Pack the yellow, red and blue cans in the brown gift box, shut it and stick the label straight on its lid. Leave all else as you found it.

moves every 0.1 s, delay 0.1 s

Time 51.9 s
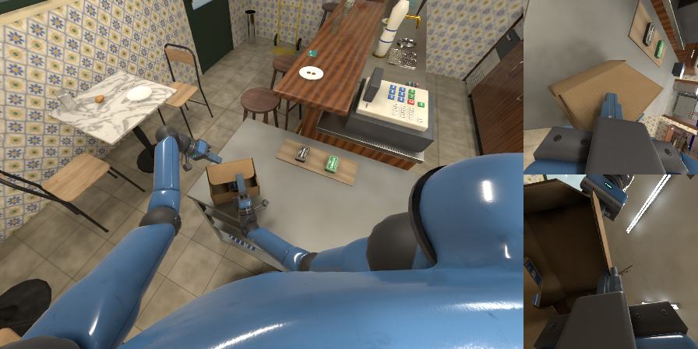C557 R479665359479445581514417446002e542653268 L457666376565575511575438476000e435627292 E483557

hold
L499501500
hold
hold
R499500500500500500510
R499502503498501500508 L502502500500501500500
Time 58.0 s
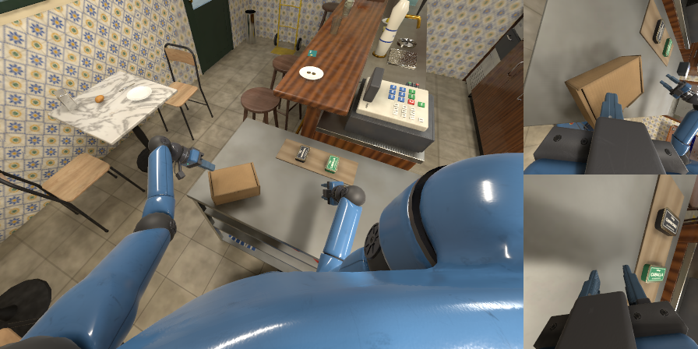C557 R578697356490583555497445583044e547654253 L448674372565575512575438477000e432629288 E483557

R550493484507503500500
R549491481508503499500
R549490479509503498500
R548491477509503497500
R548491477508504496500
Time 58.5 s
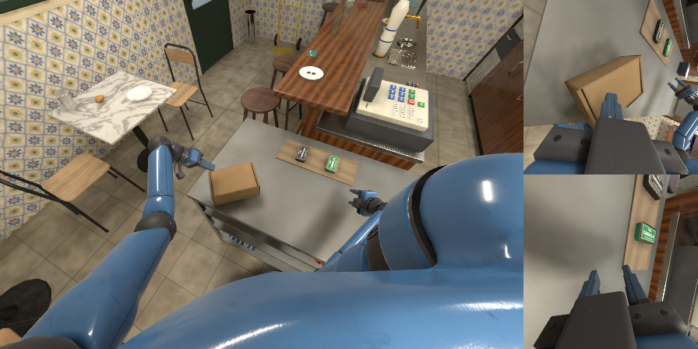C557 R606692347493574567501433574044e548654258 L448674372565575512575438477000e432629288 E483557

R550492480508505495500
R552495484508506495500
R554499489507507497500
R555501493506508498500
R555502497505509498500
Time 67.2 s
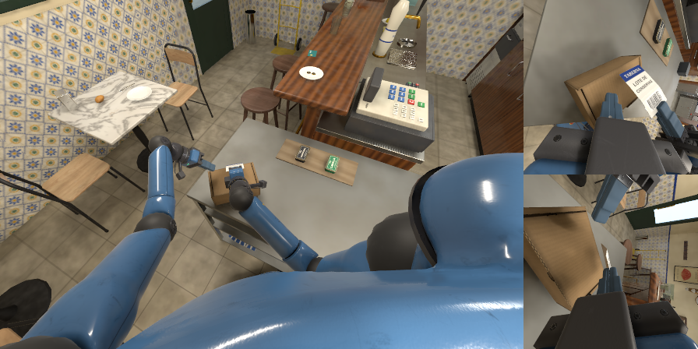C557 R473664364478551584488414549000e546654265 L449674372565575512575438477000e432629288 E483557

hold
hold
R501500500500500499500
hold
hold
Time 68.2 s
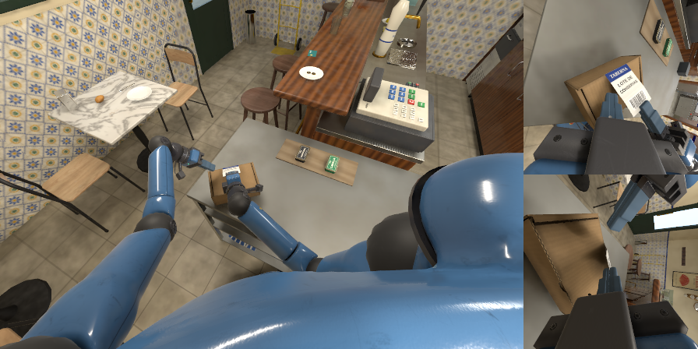C557 R470672363475550583486413548000e546654265 L449674372565575512575438477000e432629288 E483557

R502514490 L526508510
R503515491499500500500 L535512512
R503517492498500499500 L537514513
R502517495496500499500 L531514509
R500515497495500499500 L522513506
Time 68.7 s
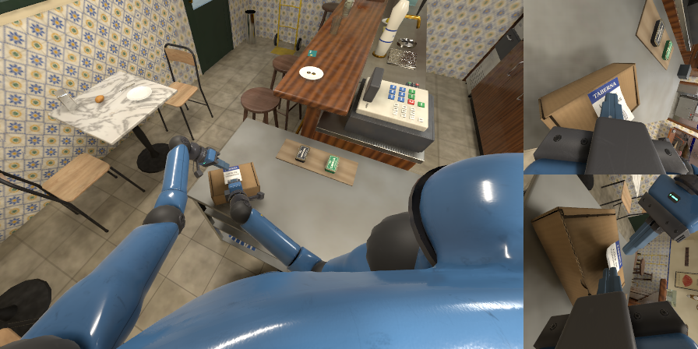C557 R471681359475552582485415550000e549654262 L465680378565575512575438477000e438626293 E483557

R500509498496500499500 L510513503
R500502499498500499515 L502511500
R500502499499500499500 L499506500
hold
hold
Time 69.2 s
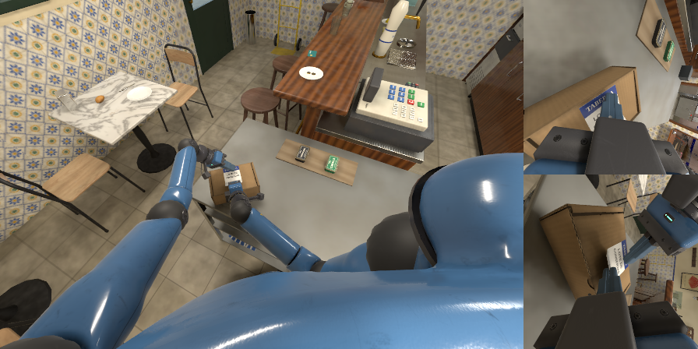C557 R472684359476555580484417553000e548654263 L469685380565575512575438477000e440623296 E483557

hold
hold
R500499499 L499503499
R502496495 L500498497
R503491489 L501494493
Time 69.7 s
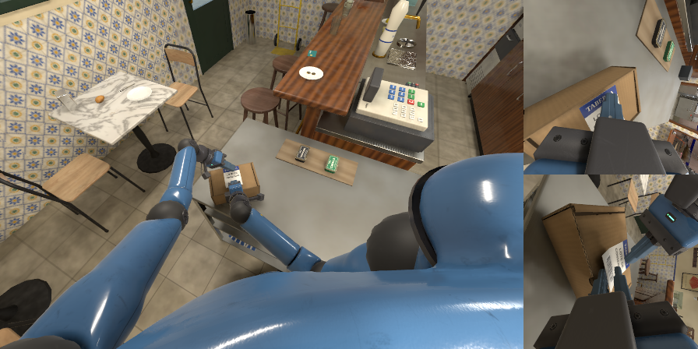C557 R472684358476556579484417554015e549654263 L469684380565575512575438477000e440624295 E483557

R505485482 L504496481
R507481477 L507500472
R507478476 L506506477
R506477479 L503508490
R505477482 L500506498
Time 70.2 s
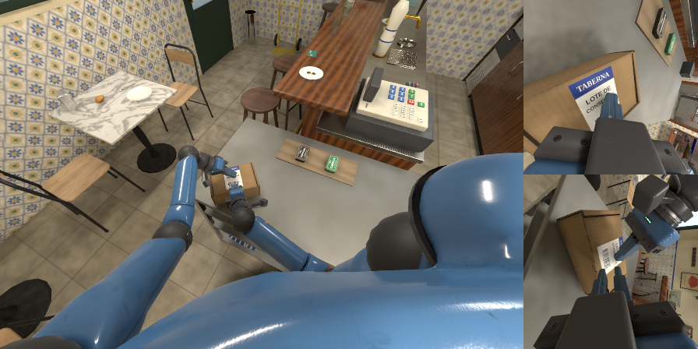C557 R475674347476556579484417553015e555654259 L471685371565575512575439477000e442634285 E483557

R505478483 L500504499
R505481486 L501499497
R504486489 L502494493
R501492493 L505496481
L507500472
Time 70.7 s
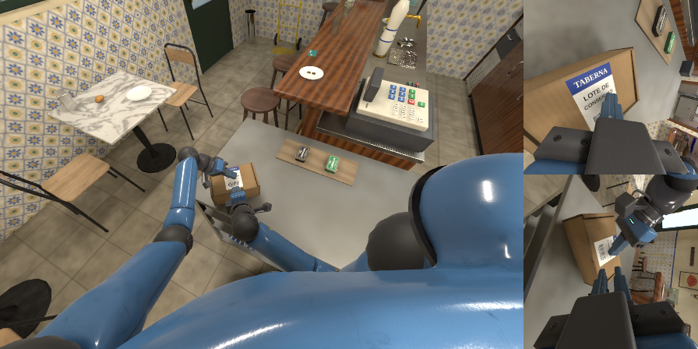C557 R478664338476556579484417554015e559654256 L472684367565575512575438477000e442636282 E483557

R500499499 L505506478
L502509490
L501507498
hold
hold
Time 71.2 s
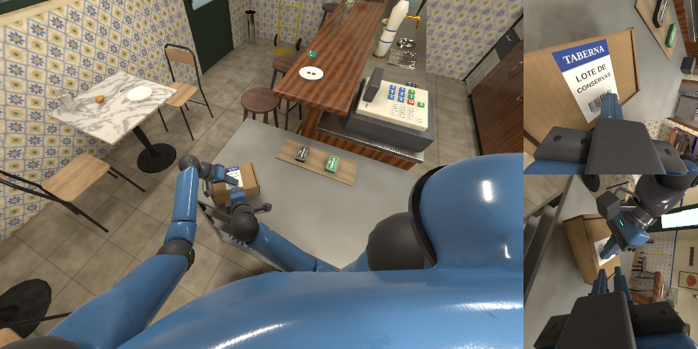C557 R478664339476556579484417554015e559654256 L474686361565575512575438477000e444642274 E483557

hold
R506495502500500500515 L498492499500500501530
R513489504 L494479498500500500500
R520484505 L483470496501500496500
R523481505 L471469493502500492500
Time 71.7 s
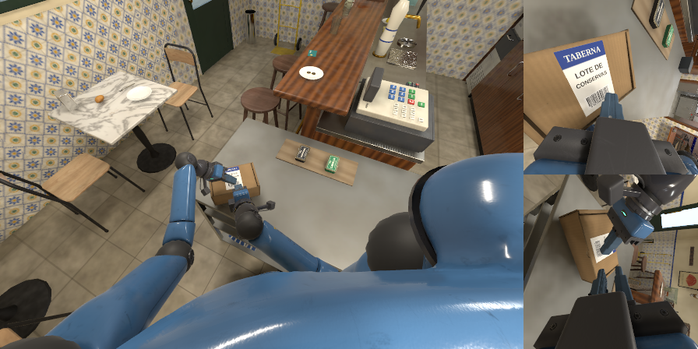C557 R481661339476556579484417554025e560653255 L472679359566574512575438477006e443642273 E483557

R520482504 L463470490502500490500
R515486504 L461472489502500490500
R508493502 L466477491502501492500
L475482494501501494500
R500500501 L487490497501500497500
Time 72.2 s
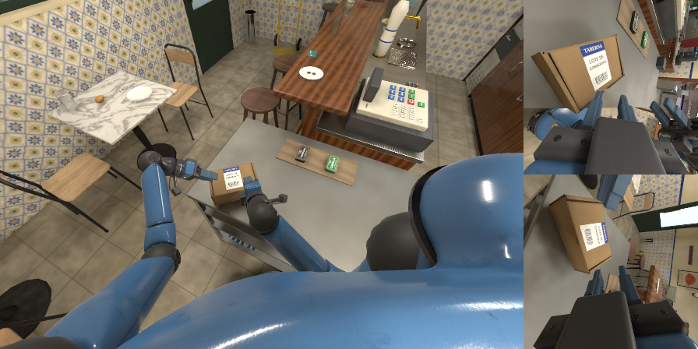C557 R490654342476556579484417554030e563653252 L453665354577562515564427474030e434642271 E483557

hold
L501500500
hold
hold
hold
hold
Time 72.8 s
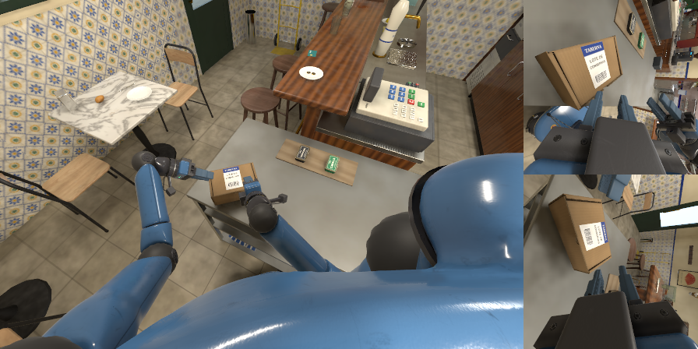C557 R490654342476556579484417554030e563653252 L451663354578561516563427473030e432642271 E483557

hold
hold
hold
hold
hold
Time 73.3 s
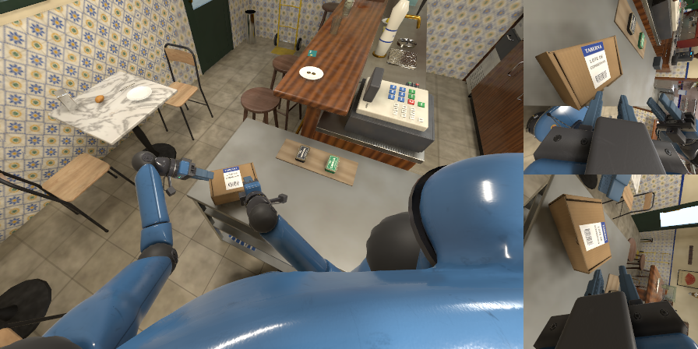C557 R490654342476556579484417554030e563653252 L451663354578561516563427473030e432642271 E483557

hold
hold
hold
hold
hold
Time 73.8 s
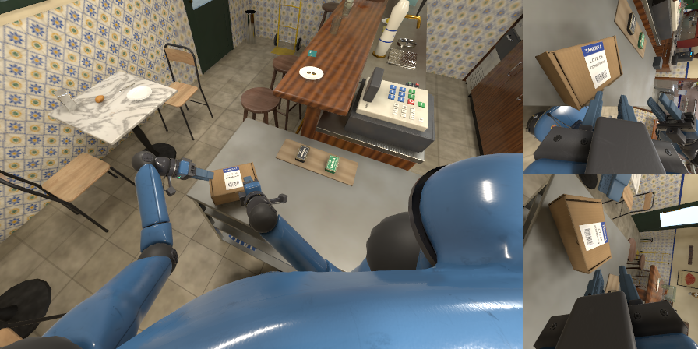C557 R490654342476556579484417554030e563653252 L451663354578561516563427473030e432642271 E483557

done
